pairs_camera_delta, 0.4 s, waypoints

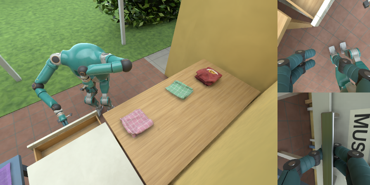R -610 331 1151, 56 83 -10, 30 -31 -90, 0, tips 0 -3 142, 12 3 143, -12 2 142. L -390 2 1080, -2 65 76, -92 -30 23, 32, tips 0 25 145, 12 -24 146, -12 -24 146. Base. Camera 1763, 2 -65 -76

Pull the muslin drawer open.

R: position x=-20 y=-24 z=+14 rotation rx=-0.5 ry=+0.2 rz=-0.3 thumb thumb_x=+0 thumb_y=+24 thumb_z=-16 index index_x=+0 index_y=-15 index_z=-7 middle middle_x=+0 middle_y=-14 middle_z=-7 | L: position x=+0 y=-1 z=+0 rotation rx=-0.1 ry=+0.0 rz=+0.0 grip=-1 thumb thumb_x=+0 thumb_y=+0 thumb_z=+0 index index_x=+0 index_y=+0 index_z=+0 middle middle_x=+0 middle_y=+0 middle_z=+0 | base forward=+0 left=+0 turn_left=+0.0
